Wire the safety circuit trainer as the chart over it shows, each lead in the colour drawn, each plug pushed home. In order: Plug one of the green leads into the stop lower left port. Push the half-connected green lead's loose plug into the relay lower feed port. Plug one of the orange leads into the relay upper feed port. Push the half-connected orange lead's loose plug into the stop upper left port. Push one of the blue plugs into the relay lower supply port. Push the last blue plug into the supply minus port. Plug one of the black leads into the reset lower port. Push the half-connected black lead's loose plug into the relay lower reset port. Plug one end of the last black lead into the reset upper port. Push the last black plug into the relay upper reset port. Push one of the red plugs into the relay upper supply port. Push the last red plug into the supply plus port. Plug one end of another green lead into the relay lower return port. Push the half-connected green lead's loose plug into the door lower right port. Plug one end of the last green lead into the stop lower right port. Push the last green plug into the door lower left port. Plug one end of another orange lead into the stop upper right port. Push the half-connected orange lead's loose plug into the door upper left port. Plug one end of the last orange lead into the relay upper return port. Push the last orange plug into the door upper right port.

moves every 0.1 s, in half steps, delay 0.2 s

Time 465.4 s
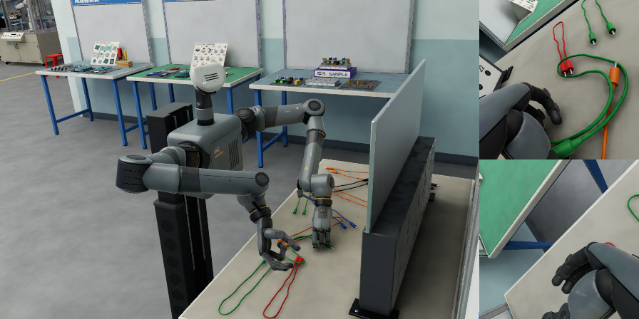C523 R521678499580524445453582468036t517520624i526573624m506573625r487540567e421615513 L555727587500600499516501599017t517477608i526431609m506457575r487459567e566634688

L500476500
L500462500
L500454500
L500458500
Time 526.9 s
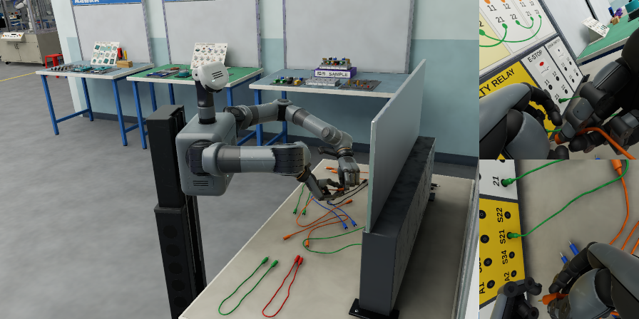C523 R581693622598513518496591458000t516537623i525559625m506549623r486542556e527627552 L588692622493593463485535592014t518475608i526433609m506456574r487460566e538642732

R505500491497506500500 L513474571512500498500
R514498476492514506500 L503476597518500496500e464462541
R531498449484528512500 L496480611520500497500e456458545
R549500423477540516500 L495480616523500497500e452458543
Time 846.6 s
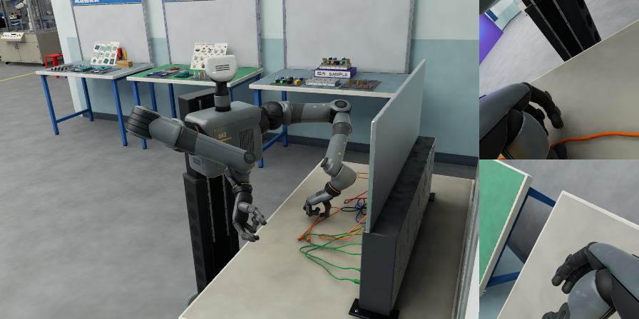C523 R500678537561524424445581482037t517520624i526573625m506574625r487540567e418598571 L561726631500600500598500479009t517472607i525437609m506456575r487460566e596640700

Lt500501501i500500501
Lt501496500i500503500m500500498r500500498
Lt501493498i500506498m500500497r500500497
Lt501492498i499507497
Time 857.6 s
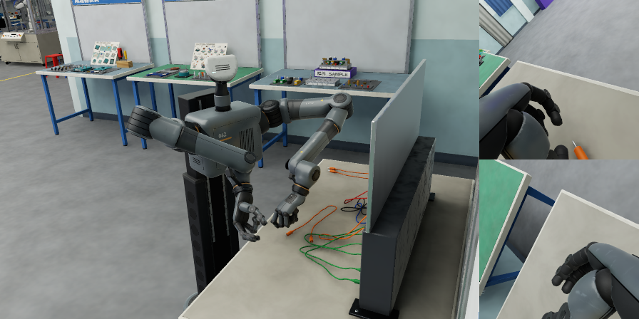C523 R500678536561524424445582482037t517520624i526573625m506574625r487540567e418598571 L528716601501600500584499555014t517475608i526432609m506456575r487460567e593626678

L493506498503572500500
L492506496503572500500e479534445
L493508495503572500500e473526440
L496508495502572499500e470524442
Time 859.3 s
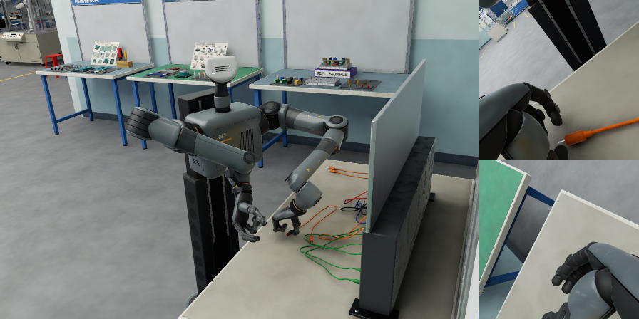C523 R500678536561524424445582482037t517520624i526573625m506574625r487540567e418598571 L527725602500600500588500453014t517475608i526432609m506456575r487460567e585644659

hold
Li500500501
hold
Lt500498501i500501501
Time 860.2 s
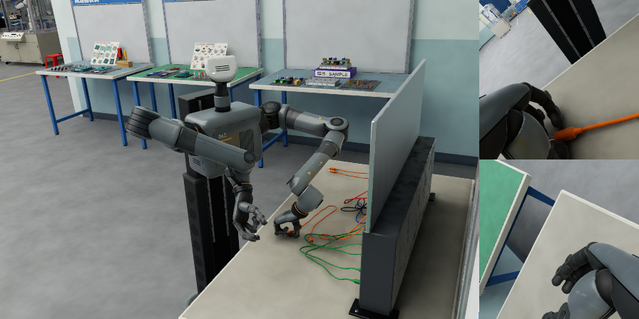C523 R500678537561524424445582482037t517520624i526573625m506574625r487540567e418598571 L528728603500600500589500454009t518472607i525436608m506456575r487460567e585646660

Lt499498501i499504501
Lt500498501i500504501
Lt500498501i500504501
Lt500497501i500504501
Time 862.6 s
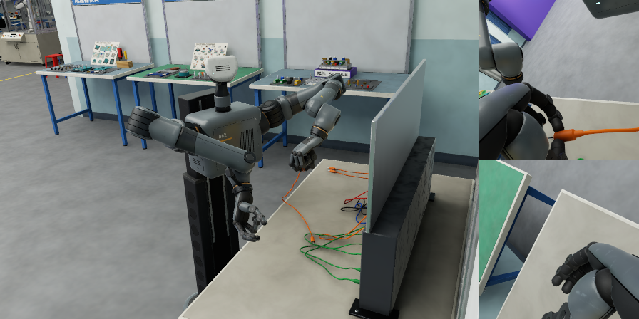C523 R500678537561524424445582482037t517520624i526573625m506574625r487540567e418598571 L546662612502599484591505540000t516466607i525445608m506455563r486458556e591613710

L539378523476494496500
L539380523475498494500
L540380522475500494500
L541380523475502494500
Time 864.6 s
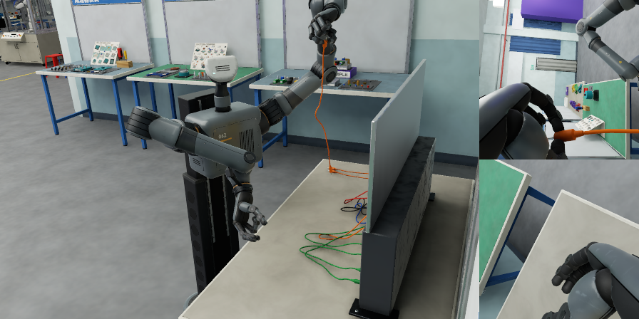C523 R500678537561524424445582482037t517520624i526573625m506574625r487540567e418598571 L567553623517564425588525541000t516466607i525445608m506455563r486458556e583598717

hold
L514506499
L534512498
L553524499
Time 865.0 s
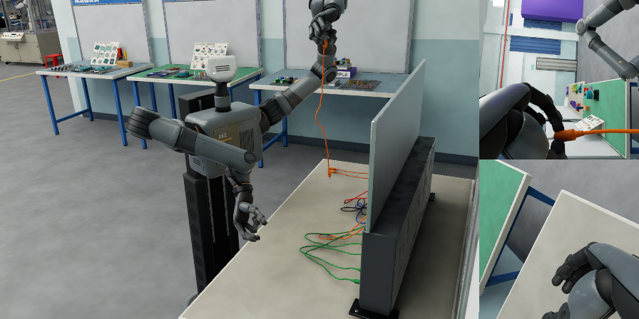C523 R500678537561524424445582482037t517520624i526573625m506574625r487540567e418598571 L567554623517564425588525541000t516466607i525445608m506455563r486458556e582598718

L560536498501500502500e501512514
L547556498507500502500e499514524
L526572497511500501500
L503586485515498503500t503491496
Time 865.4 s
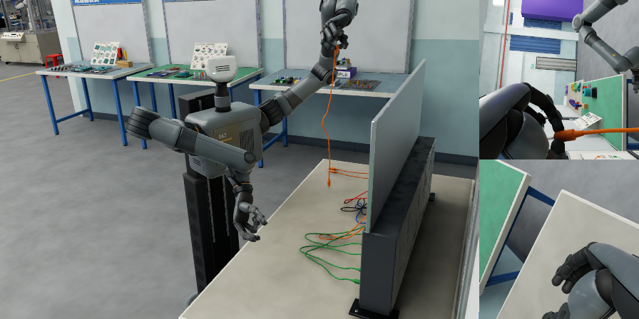C523 R500678536561524424445582482037t517520624i526573625m506574625r487540567e418598571 L578560622516565426588525541000t516466607i525445608m506455563r486458556e583600719

L486592470517496505500
L476592450518494503500
L472592436519492505500
L468590428519490505500
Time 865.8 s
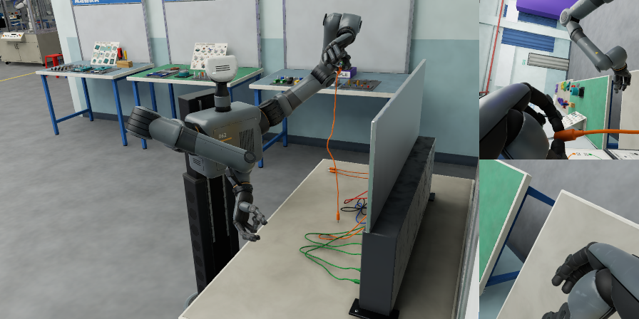C523 R500678537561524424445582482037t517520624i526573625m506574625r487540567e418598571 L578579618516573434586522545000t517466607i525445608m506455563r486458556e583604724

L467590429518490506500
L468590431518490506500e511496463
L469594435516492508500
L474604444516492513500
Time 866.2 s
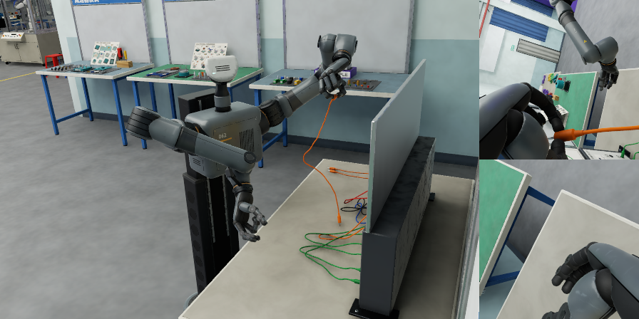C523 R500678536561524424445582482037t517520624i526573625m506574625r487540567e418598571 L571599603517583446582519554000t517466607i525445608m506455563r486458556e586605718

L481618454515490519500
R501500502 L487624462513490523500
R506500508502498499500 L488632466513492526500e513524482
R522504528502494499500 L488630469510492525500e513524477
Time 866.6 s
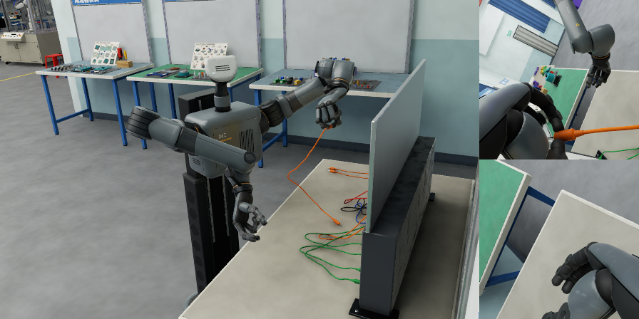C523 R500678536561524424445582482037t517520624i526573625m506574625r487540567e418598571 L566623592510590458576520562000t517466607i525445608m506455563r486458556e589606711

R538508551502490496500 L488632469511490527500e514530473
R556512573503486495500 L489634467511490527500e515534465
R568514586504484492500 L492634468511490527500
R573516592505484491500 L492634468513490526500
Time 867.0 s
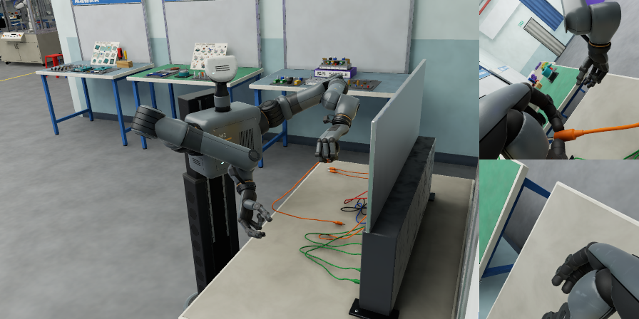C523 R506679544565524428448583481037t517520624i526573625m506574625r487540567e422597571 L563651585495594467567528569000t517466607i525445608m506455563r486458556e592612706

R572516594505482491500e588498499 L491634469513492526500
R571516592505482493500e591500505 L489624470509492524500
R571516592505482493500e590508507 L492608473509492521500
R569516593505482491500e588514511 L495572484506494513500
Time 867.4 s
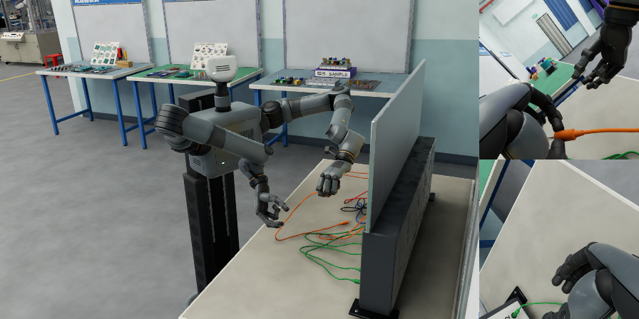C523 R522682564575521437456587477037t517520624i526573625m506574625r487540567e440597569 L560679579478594475556533576000t517466607i525445608m506455563r486458556e595623695

R570516588505482491500e584516515 L498534491502496506500
R569518568503484495500 L499510498
R565522540502488496500 L498502501500500500500
R555522508
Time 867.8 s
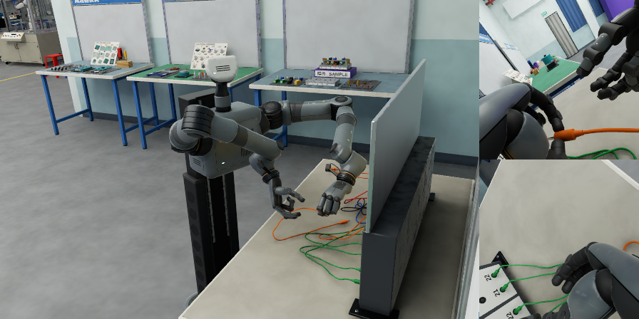C523 R538686582583519447464590475037t517520624i526573625m506574625r487540567e460599572 L559693575470593477550535579000t517466607i525445608m506455563r486458556e596632689

R540520489
R521512488
hold
hold
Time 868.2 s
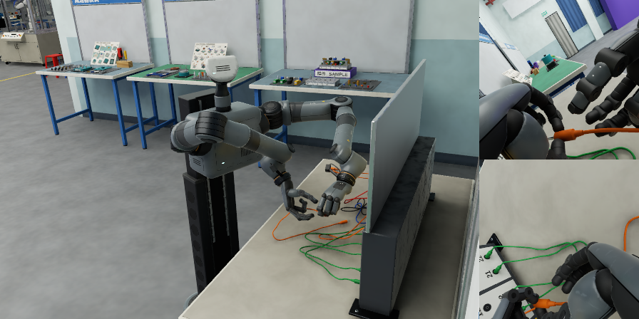C523 R549690584585518450466590474037t517520624i526573625m506574625r487540567e469605573 L559693575470593477550535579000t517466607i525445608m506455563r486458556e596632689

L500498500
R502500499t500504500i500497500m500496500
R514504492498506497500t500506500i500495500m500494500
R526510487495512494500t500506500i500495500m500494500
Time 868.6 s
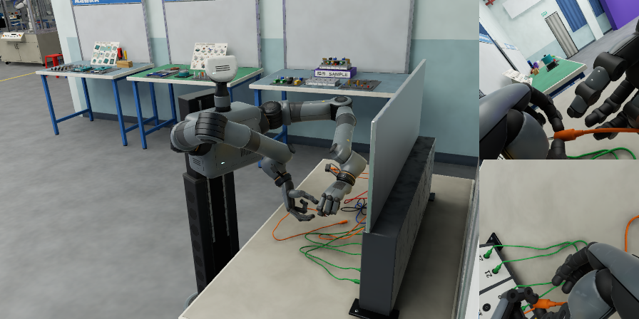C523 R549690584585518451466590474037t517520624i526573625m506573625r487540567e470606573 L559693575470593477550535579000t517466607i525445608m506455563r486458556e596632689

R532512485492514493500t500502500i500499500m500499500
R530510486493514495500t500506499i500497500m500497499r500500499
R517506492t500501500m500498500
R505500496499502498500t500504499m500497499e509496508
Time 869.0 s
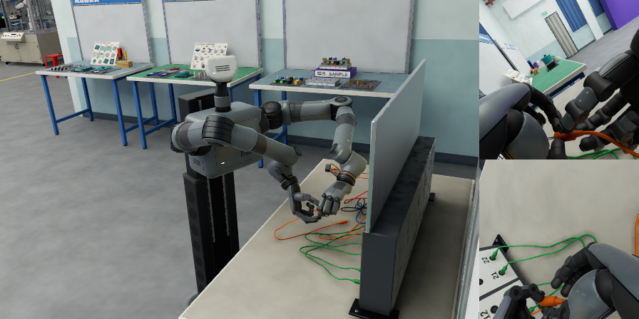C523 R553692581582513444467591473026t517526624i525568625m506568625r487540567e475609575 L559693575470593477550535579000t517466607i525445608m506455563r486458556e596632689

Rt500499500m500499500r500500501e505494506
Rm500501500
Rt500499500i500499500m500500501 Lt504491496
Rt500504500i500495500m500495500
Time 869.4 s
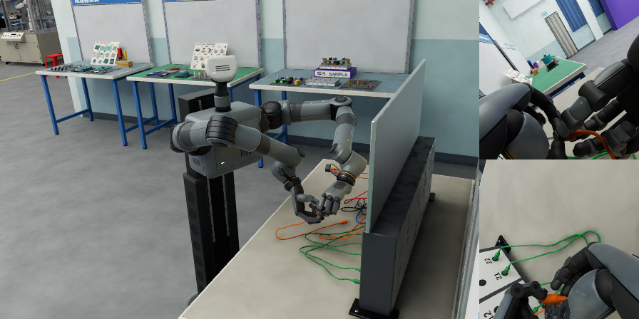C523 R555692580580511441468591473020t517529623i525566625m506565624r487540567e478610576 L559692575470593477550535579000t517466607i525445608m506455563r486458556e596632689

Rm500495500
R500500500t500504500i499495500m500494500
Rt500504500i499495500m500495500
Rt500504500i499495500m500495500
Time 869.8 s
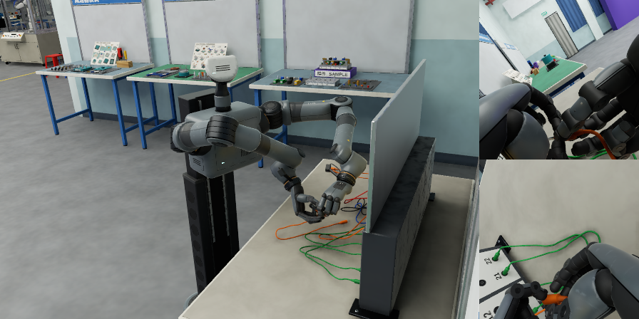C523 R555692580580511441467591473014t517532623i525562625m506562625r487540567e478610576 L559693575470593477550535579000t517467607i525444608m506455563r486458556e596632689

Rt500499500i499494500m500494500
Ri500499500m500495500
Ri500500499m500494500
Rm500494500
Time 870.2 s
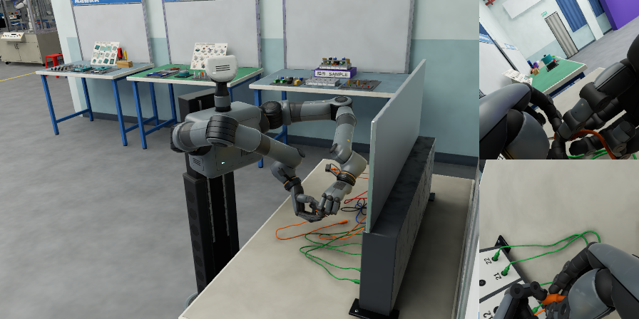C523 R555692580580511441467591473008t517532624i524558626m506555625r487540567e478610576 L559693575470593477550535579000t517467607i525445608m506455563r486458556e596632689

Rt500502499i500497499m500496499
Rt501514496i499491497m500495496r500500498
Rt503526491i499485495m500490493r500500497
Rt504531487i499482493m500488492r500500497
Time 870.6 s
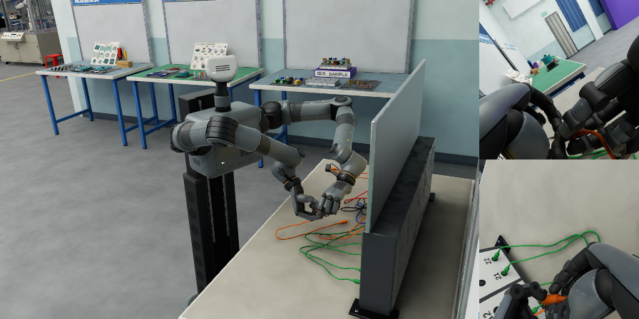C523 R555692580580511441467591473005t517532623i524558625m506550625r487540567e478610576 L559693575470593477550535579000t517467607i525444608m506455563r486458556e596632689

Rt504529487m500490494r500500497
Rt504524490i499482494m500493496r500500497
Rt503520492i499484494m500495497r500500497
Rr500500497
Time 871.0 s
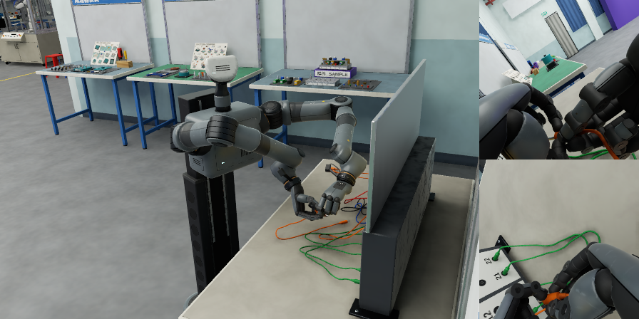C523 R555692580580511441467591473000t516537622i525559625m506545621r487540563e478610576 L559693575470593477550535579000t518467607i525445608m506455563r486458556e596632689

Rt503521492i499483494m500494497r500500497
hold
Rr500501498 Lt502495498i500505498
R500500500 Lt500499500i500501500
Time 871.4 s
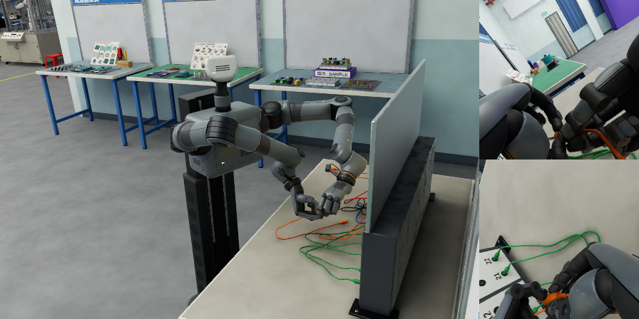C523 R555692580580511441467591473000t516537623i524558626m506545622r487540559e478610576 L559693575470593477550535579000t518467607i525445608m506455563r486458556e596632689

Lt500501500i500499500
Rt503522492m500493497r500501499 Lt500501500i500498500
Lt500502499i500498499
Lt500502500i500497500
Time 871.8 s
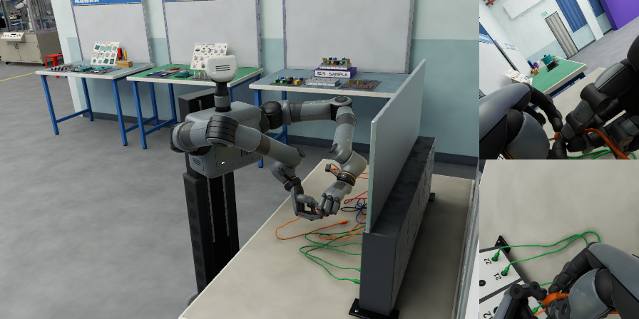C523 R555692580580511441467591473000t516536623i524558626m506545622r487541558e478610576 L559693575470593477550535579003t517469608i525443609m506455563r486458556e596632689

Lt500508501i501491500m500501504r500501503
Lt501509500i501491500m500501507r500501505
Lt500506500m500502507r500500506
Lt500501500i500497501m500500506r500501506
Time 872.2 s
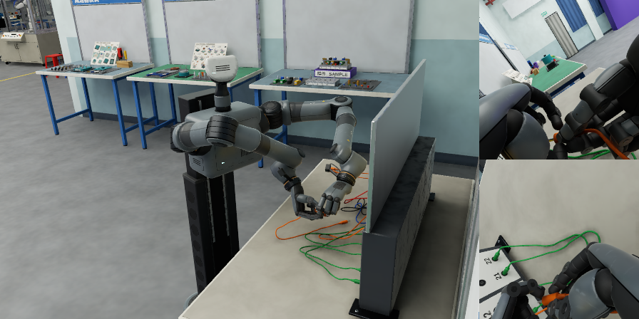C523 R555692580580511441467591473000t516536623i524558626m506545623r487542557e478610576 L559693575470593477550535579011t517474608i525437608m506456565r487458558e596632689

Lm500500505r500501505
L502498499
L509490498r500500502
L519480495t500499500r500500501
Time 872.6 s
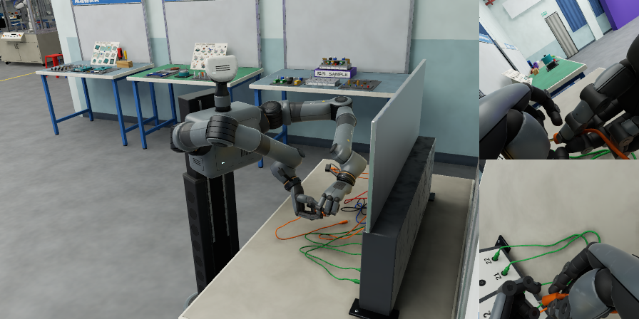C523 R555692580580511441467591473000t516536623i524558626m506545623r487542557e478610576 L559693575470593477550535579016t517477608i526432609m506457573r487459565e596632689

L532474505503496498500t500498500
R502498499498500501500 L548474528508488494500
R510494487497496505500 L559476555510484490500e497448554
R526484469492490512500 L564480574513480487500e492444570
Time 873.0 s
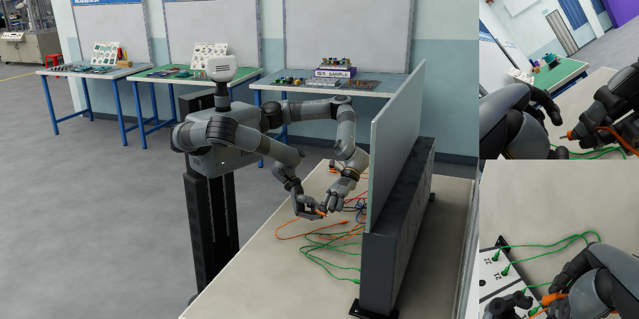C523 R555692580580511441467591473000t516536623i524558626m506545623r487542557e478610576 L563689575471593478550534580015t518476608i526432609m506457574r487459566e596631689

R545476447486482521500 L566480583516478488500
R558468428483476527500 L566484583517478486500
R562474420481474528500t504525490i498481493m500492495r500501499 L569484583517478486500
R556490422484478525500 L569484583517478486500
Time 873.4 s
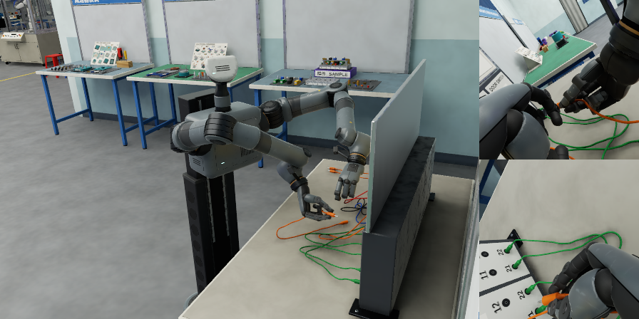C523 R562689572584517448460584463000t516536623i524558626m506545623r487542557e477608576 L578684592484597484538521590014t518475608i526432609m506457574r487460566e594621704

R542514431489482519500t504528488i498480492m500491494 L566486583517478486500
R530538438492488512500t505531486i498478491m500489493 L562486578516480488500
R520548445495492507500t505532485 L551488564514482489500
R514542460498496504500i498477490 L533492538511488494500
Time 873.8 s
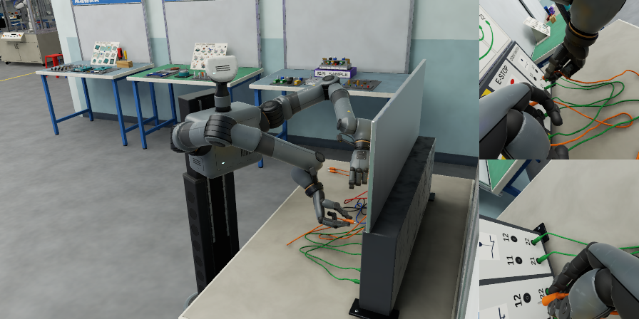C523 R573689556587526459454573449000t516537623i524558626m506544622r486543556e477609576 L593681610495600494524507597014t518475608i526432609m506457574r487460566e590616720

R507528474500498503500m500489493 L515496519
R503514490t505530487i498478491m500490494 L505498506502500499500
Rt504523491i498482493m500493496 L501500502502500499500
hold
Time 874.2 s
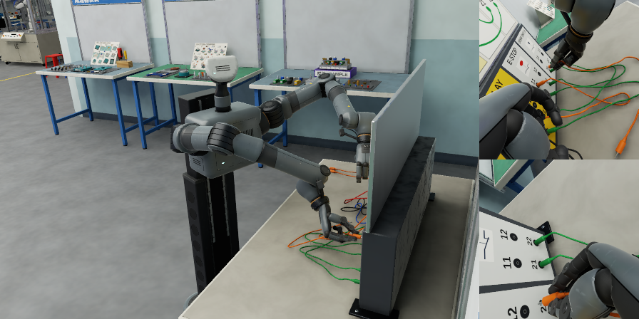C523 R576697548588529461453570447000t515537623i524558626m506544622r486543556e479616574 L600680618499600499517501599014t518475608i526432609m506457574r487460566e586615727

Ri498481493
hold
hold
hold
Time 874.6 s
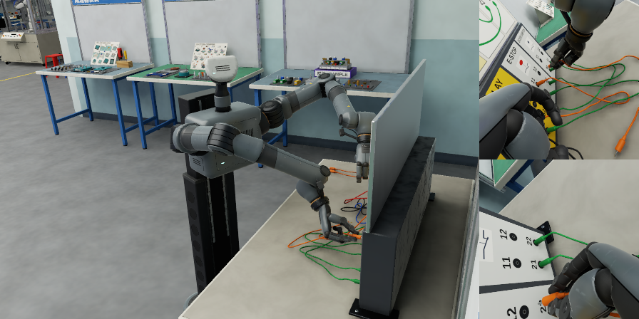C523 R576697549588528461453570447000t516537623i524558626m506544623r486543556e479617574 L600680618500600500517500599014t518475608i526432609m506457574r487460566e586615727

hold
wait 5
R513500494499500498500e512502508
R528502490498500497500
R534502488498500497500
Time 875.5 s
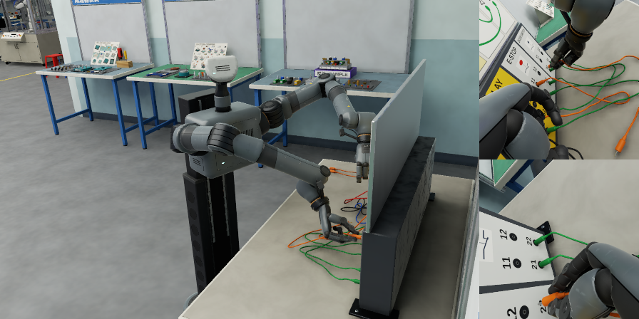C523 R576697548588528461453570447000t516537623i524558627m506544623r486543556e479617574 L600680618500600500517500599014t518475608i526432609m506457574r487460566e587615727

R531502488
R526500487499500498500
R521500488
R520500489 L498498501
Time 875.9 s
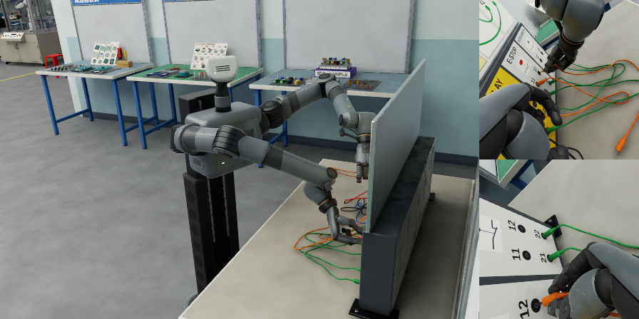C523 R583697546588526460454570446000t516537623i524558627m506544623r486543556e483620577 L600680618500600500517500599014t518475608i526432609m506457574r487460566e586615727

R523498484t504527489i498479492m500491495
R523500484t505530487i498478491m500490494
R525500483t506532485i498476490m500489493
R520502487
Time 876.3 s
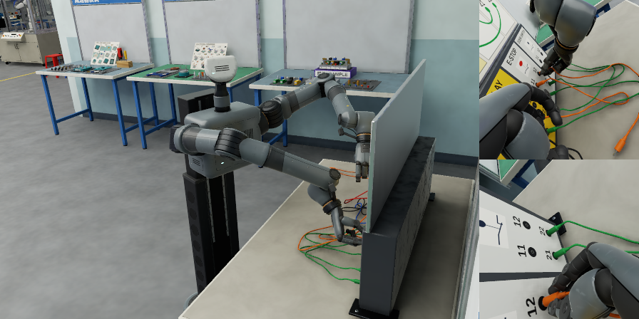C523 R586697544588526460455570445000t515537623i524558627m506544623r486543556e485623578 L599679618500600500517500598014t518475608i526432609m506457574r487460566e586615727

R518500488 L506504498
hold
hold
R515500490t506531486i498479491 L503520498500484500500
R511500491t504521491i499486494m500499497r500499502 L498538497500468500500
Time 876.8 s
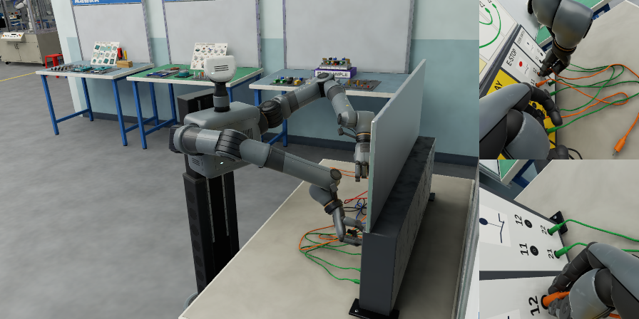C523 R587697544588526460455570446000t515537623i524557627m506543623r486543556e486624578 L599679618500600500517500598014t518475608i526432609m506457574r487460566e586615727

R506500495t502500498i500504499m500514502r500497506 L492564499500458500500
R500500497t502485500i501514498m500524502r500499507 L489582499500452500500
R490502500t502481501i501514498m500526503r500499506 L486598498500450500500
R479502509t501482502i501513499m500519501r500500507 L482612499499454498500e521534475
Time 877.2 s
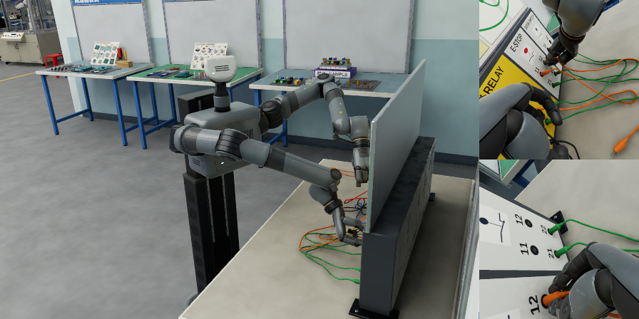C523 R587697544588526460455570445000t515538622i525560626m506547622r487542559e486623578 L598686619500600500498500600014t518475608i526432609m506457574r487460566e586616728

R464496519t500493501i500505500m500508500r500499506 L480610501499460498500e524540469
R447492530r500499505 L483600501499468498500e523546464
R432482531502502499500t500502500i500499500r500500501 L491572502499478498500
R423464528502506499500r500500498 L496538501497488500500
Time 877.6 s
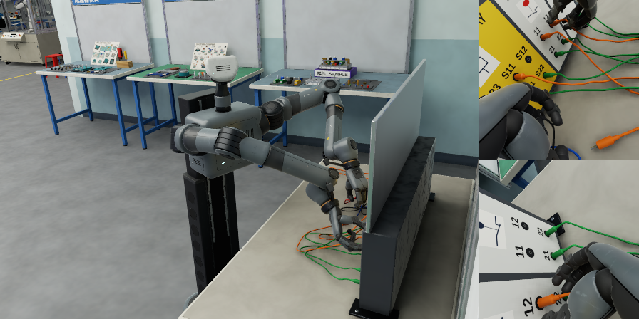C523 R583697546588526461455570445038t517519624i526574625m506573625r487540568e483620577 L595709618500600501464499593014t518475608i526432609m506457574r487460566e590623724

R410458513503510498500e445440485 L498512501
R397464495505518496500
R387472480506522495500
R385478474506524495500
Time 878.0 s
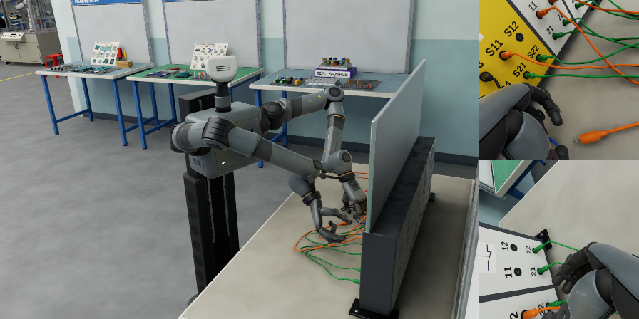C523 R567691551587525458454572448036t517521624i526573625m506573624r487540568e473609573 L594719618500600500455500589014t518475608i526432609m506457574r487460566e592629721

R385480471506526495500e420468487
R385478471506526495500e417470492
R385476474506526495500e408476494
R385478474506526495500e403482498
